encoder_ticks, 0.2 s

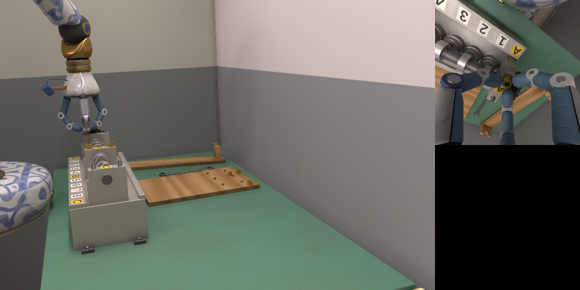R joints 61 19 97 135 -24 50 -41, 318 132 153, -1 0 -100, -6 100 0, 17, tips 0 -17 132, 15 8 132, -14 8 132. Torso joints 458. Base. Camera 306 -1027 353, 29 93 -22, 95 -30 -4
2740,2261,3147,3581,1774,2620,1580,17,0,-17,132,15,8,132,-14,8,132,458,0,0,2048

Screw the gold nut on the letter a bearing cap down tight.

2709,2353,3163,3580,1672,2668,1385,17,0,-17,132,14,8,132,-14,8,132,458,0,0,2048
